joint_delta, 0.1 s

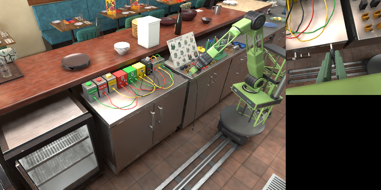R joints -5 21 108 -41 48 94, 786 -52 986, 20 -47 -86, -89 -46 4, 12. Torso joints 441. Base. Camera 1605 1234 1913, -22 -76 -61, -96 29 -1

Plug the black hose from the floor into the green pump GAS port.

R505471475515538464488 B500500500
